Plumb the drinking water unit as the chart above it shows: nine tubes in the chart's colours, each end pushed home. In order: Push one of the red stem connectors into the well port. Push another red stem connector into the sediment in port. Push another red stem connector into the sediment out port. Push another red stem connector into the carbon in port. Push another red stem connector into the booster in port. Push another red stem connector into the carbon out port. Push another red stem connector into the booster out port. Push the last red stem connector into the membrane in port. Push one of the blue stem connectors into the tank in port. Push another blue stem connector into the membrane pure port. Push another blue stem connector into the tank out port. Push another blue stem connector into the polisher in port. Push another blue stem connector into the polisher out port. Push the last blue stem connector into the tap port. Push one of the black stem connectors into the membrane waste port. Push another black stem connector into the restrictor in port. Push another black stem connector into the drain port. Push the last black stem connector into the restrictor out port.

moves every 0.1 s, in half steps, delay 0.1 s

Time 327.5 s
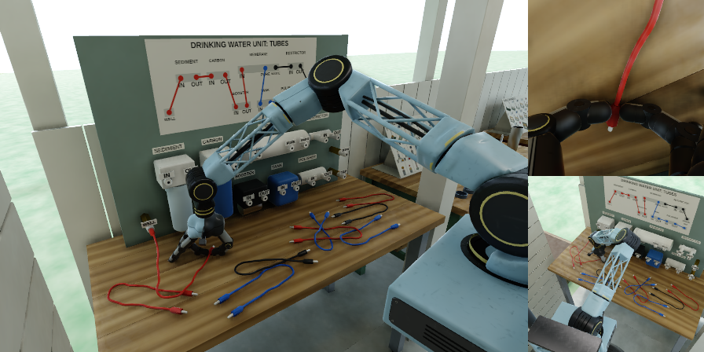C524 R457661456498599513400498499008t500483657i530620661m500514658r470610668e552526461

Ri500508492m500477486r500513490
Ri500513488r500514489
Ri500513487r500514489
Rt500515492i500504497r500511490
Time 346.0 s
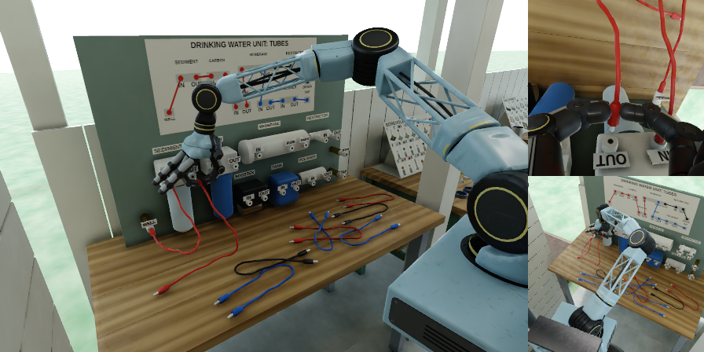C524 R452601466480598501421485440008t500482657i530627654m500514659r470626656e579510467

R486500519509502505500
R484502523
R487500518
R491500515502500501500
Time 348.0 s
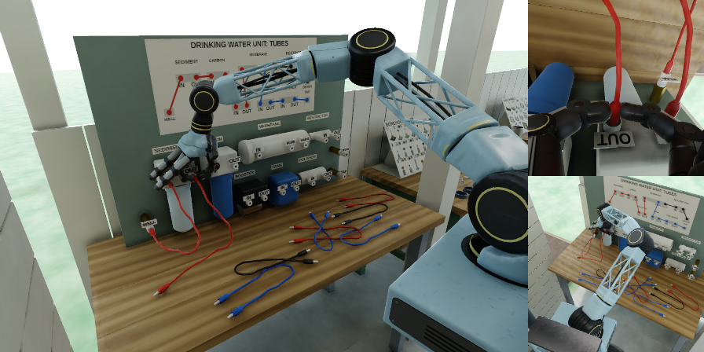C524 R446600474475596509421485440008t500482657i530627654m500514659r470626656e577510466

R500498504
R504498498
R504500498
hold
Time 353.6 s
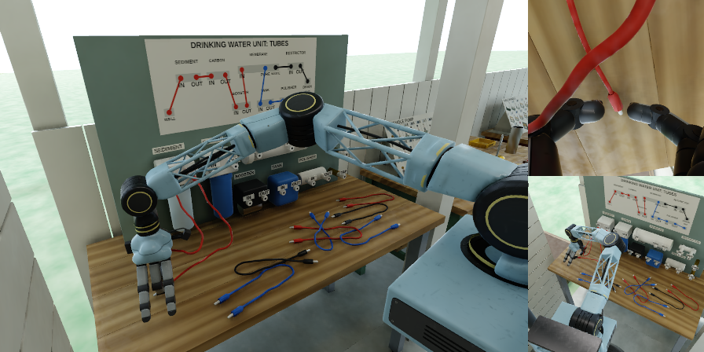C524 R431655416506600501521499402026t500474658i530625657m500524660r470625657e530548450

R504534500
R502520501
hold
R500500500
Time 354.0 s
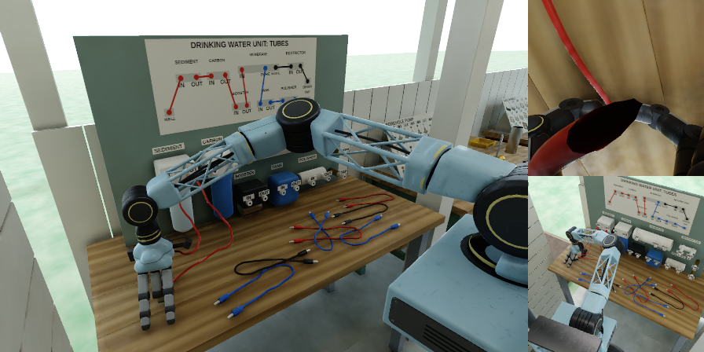C524 R431660416507600501518499402026t500474658i530625657m500524660r470625657e529551450

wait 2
Rt500503500m500496500
Rt500505500m500495500
Rm500495500
Rt500504500m500495500
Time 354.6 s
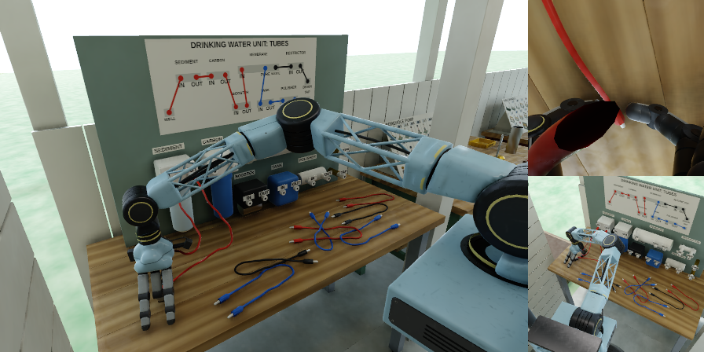C524 R432660416507600501518499402021t500476658i530625657m500521660r470625657e529551450

Rt500503500m500495500
Rt500499500m500499499
Rt500504497i500498502m500490494r500498502
Rt500511493i500494505m500481488r500494505
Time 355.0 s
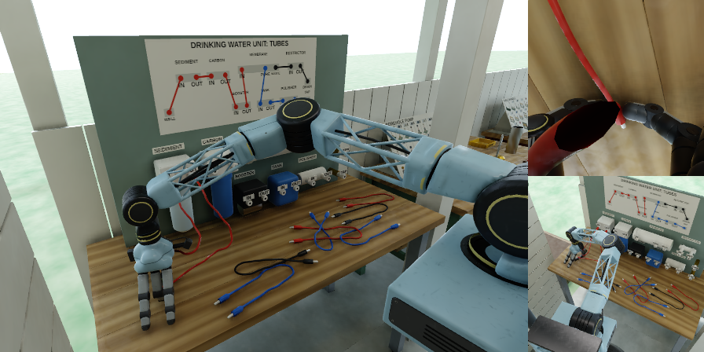C524 R432659416507600501518499402016t500479658i530625657m500518661r470625657e529551450

Rt500515491i500491508m500476485r500492507
Ri500492507m500480488r500492506
Rt500513494i500492506m500483492r500492506
Rt500509496i500492506m500488496r500492506
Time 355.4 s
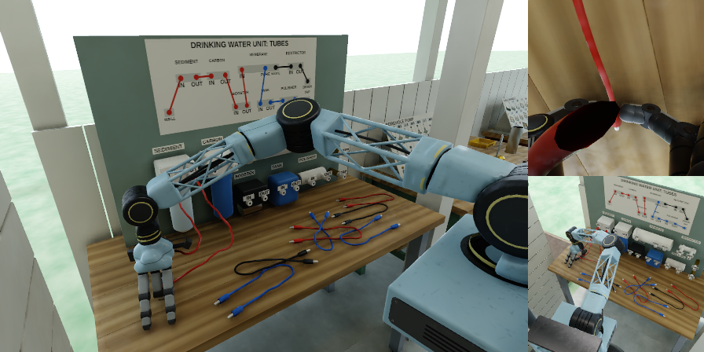C524 R432660416507600501518499402009t500480656i530617663m500513657r470618663e529551450

Ri500492505m500489496r500492505
Rt500509495i500497502m500485492r500492505
R501502503t500511494m500482489r500492505
Rt500512494i500505497m500480488r500506496
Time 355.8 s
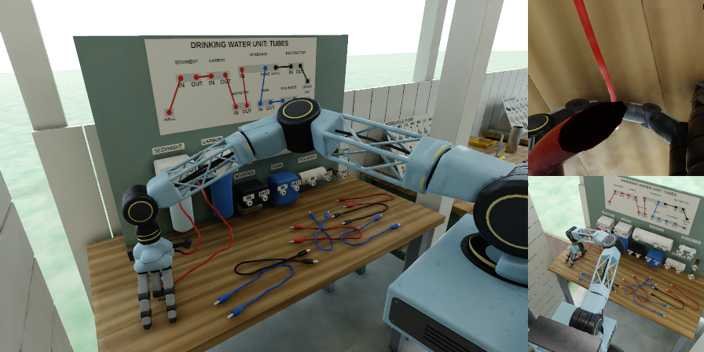C524 R431659415507600500518499402010t500481657i530607671m500514660r470612667e529551450

Ri500512491r500514489
Ri500512491r500514488
Ri500512490r500512489
Rr500506495
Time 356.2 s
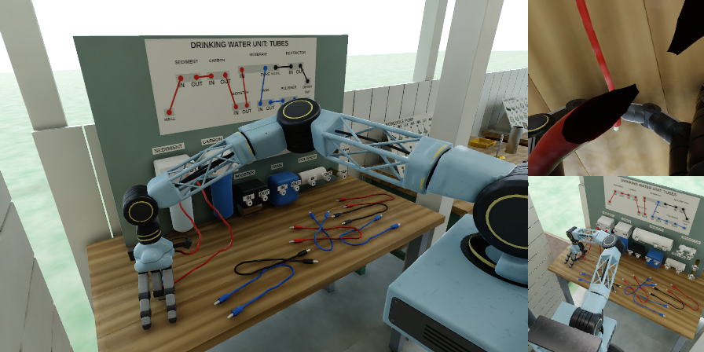C524 R432660416507600500518499402009t500482656i530613667m500514659r470622659e530551450

R501500498i500504497r500501499
Rr500498502
hold
hold
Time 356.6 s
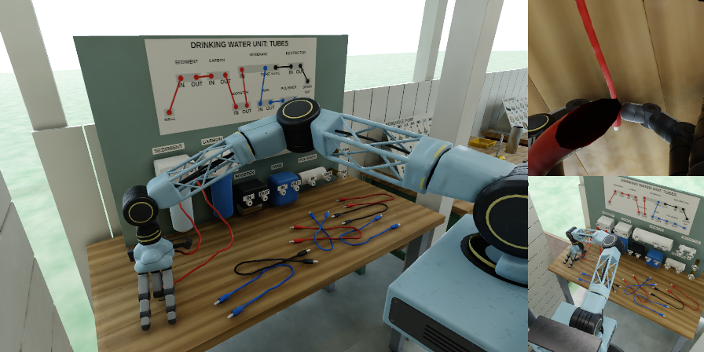C524 R432660416507600501518499402009t500482657i530618663m500514659r470625657e529551450

hold
R500478500
R500458500
R500448500e508474502
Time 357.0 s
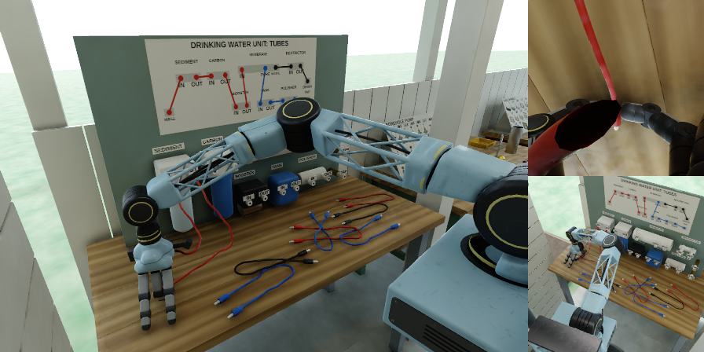C524 R432659415507600501518499402009t500482657i530619662m500514659r470624657e529550450

R500454500e506480501
R500472500
hold
hold
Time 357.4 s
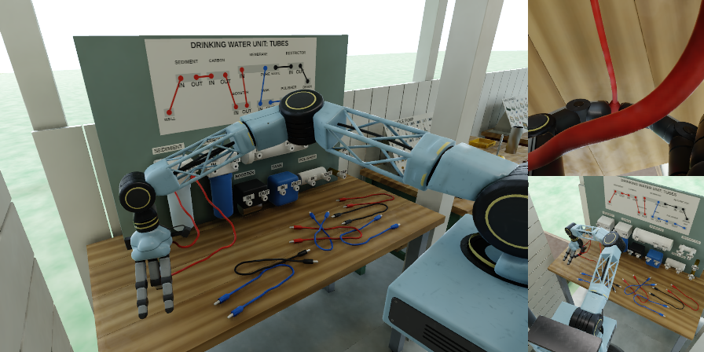C524 R431650416507600501518500402008t500482657i530619662m500513659r470624657e531545450

hold
hold
R501500503
R501500503
hold
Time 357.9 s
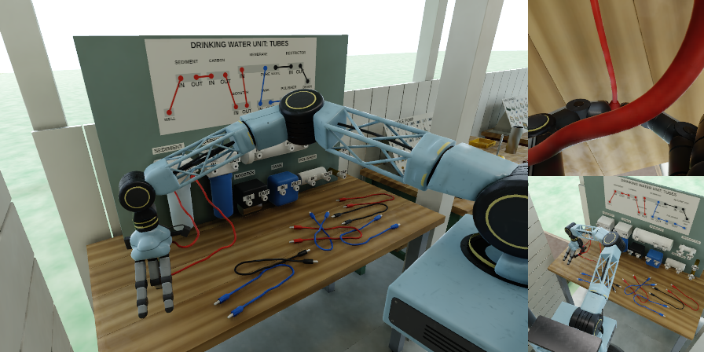C524 R432650416507600501518500402008t500482657i530619662m500513659r470624657e531545450

R501496498
R502474497
R505448491
R523434474501508503500e522452506
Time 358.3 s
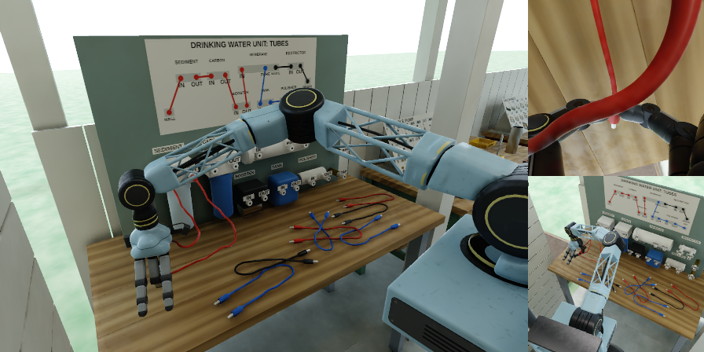C524 R432647415507600501518499402008t500482657i530619662m500513659r470624657e531544450

R545440453500516504500e536446515
R567454440498524508500e549440523
R579464438497530510500e558442528
R587460468492536509500
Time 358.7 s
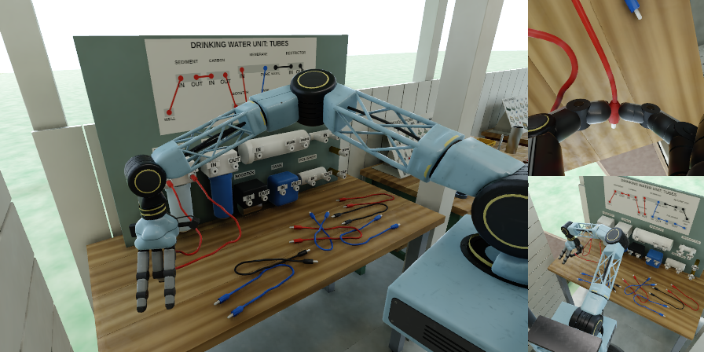C524 R441636406503600500506500400008t500482657i530619662m500513659r470624657e538533453

R587444506488542509500
R583430541485542510500e621442555
R577428558485540510500e628450552
R565428570483538509500e628460547
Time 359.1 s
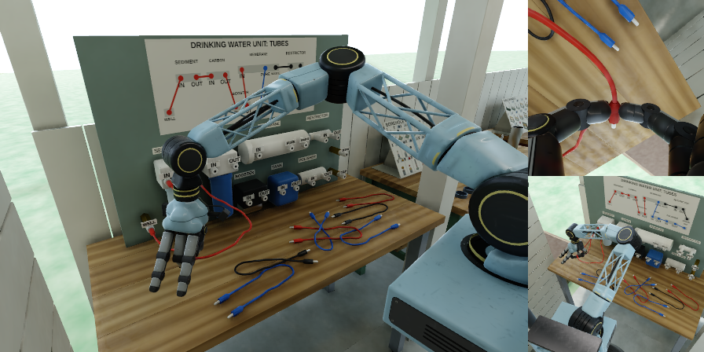C524 R460622409493599493475491404008t500482657i530619662m500513659r470624657e563518464

R561430577485538510500e628468540
R555432583486540512500
R552440588486540512500
R541446598486542515500e625484522
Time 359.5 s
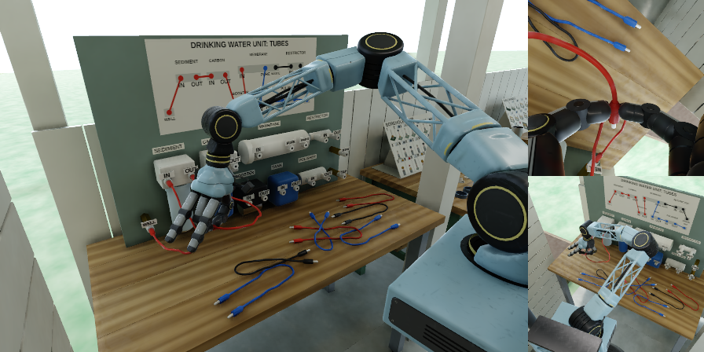C524 R471609425481597486451479415008t500482657i530619662m500513659r470624657e589510470

R533456604487542518500
R520468610488542521500
R509478613488542523500e590510513
R495490612491540523500e572518513
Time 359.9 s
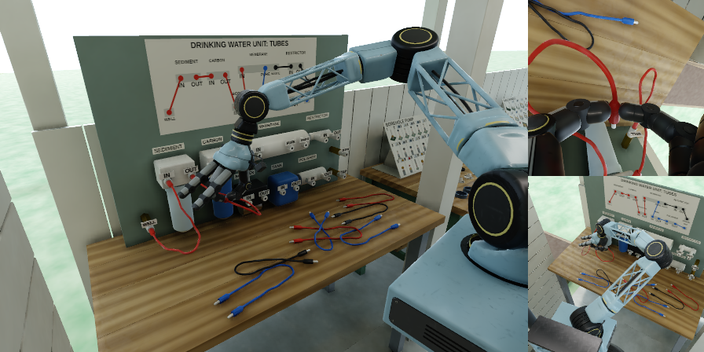C524 R475602444466593485435466433008t500482657i530619662m500513659r470624657e607509473

R490498609492538521500e554520512
R484502600495534520500
R482502592496528519500
R479500576499518513500
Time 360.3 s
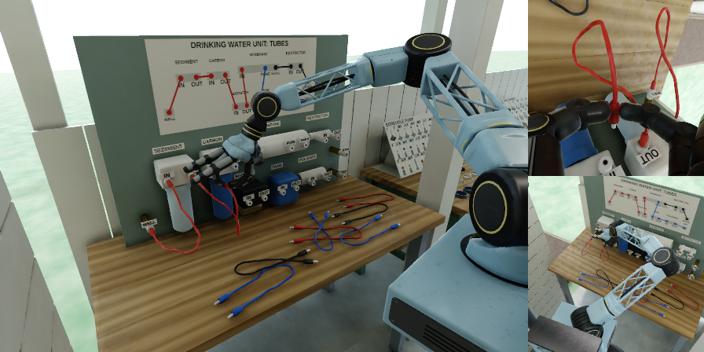C524 R472601465450586491426452453008t500482657i530619662m500513659r470624657e618513475

R478502559500510507500e497520510
R482500534
R492500514502502501500
hold
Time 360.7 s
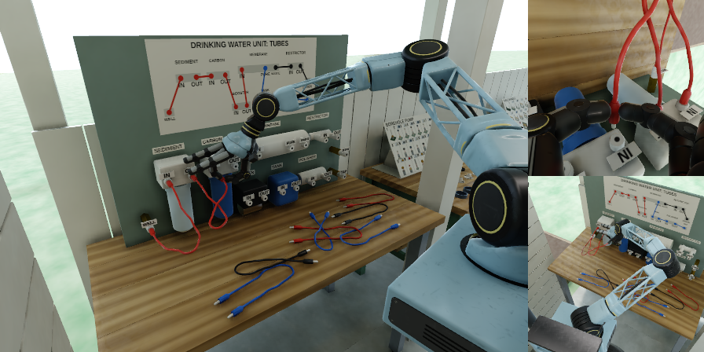C524 R469601476446584494425449459008t500482657i530619662m500513659r470624657e619517477

R499500497
hold
hold
R492494509503492495500
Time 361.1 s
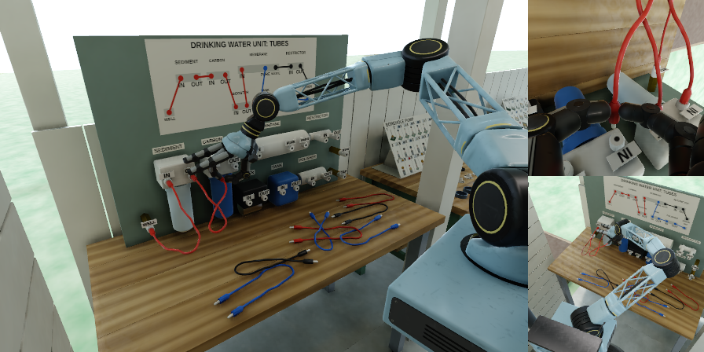C524 R468601476446584494425449459008t500482657i530619662m500513659r470624657e618516477

R486490519505488491500
R482492522502490492500
R487496518502494497500
R492498516
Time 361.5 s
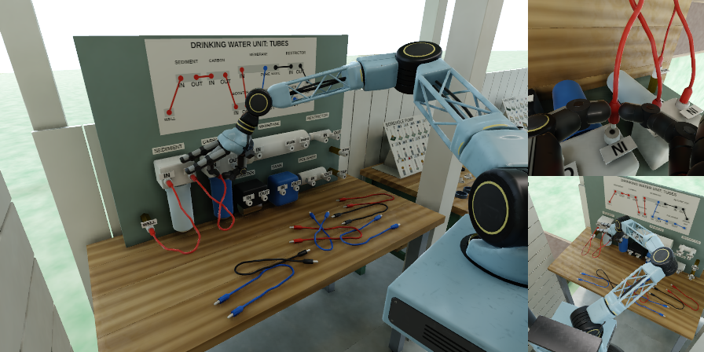C524 R466600479450586493425453453008t500482657i530619662m500513659r470624657e614518477

R492500514
R495500509
hold
hold
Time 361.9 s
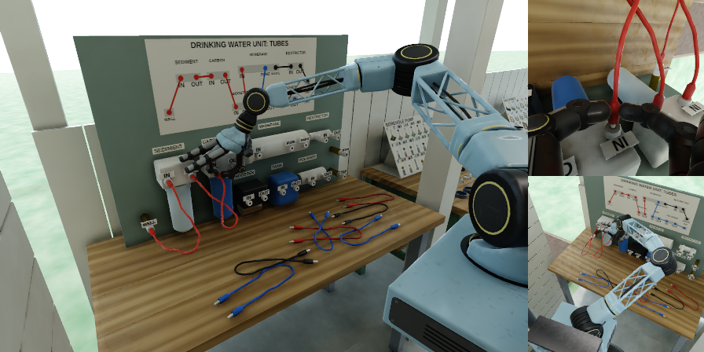C524 R465600481450586493426453452008t500482657i530619662m500513659r470624657e613520478

hold
R495498504
R492498509
R491498515e492514505
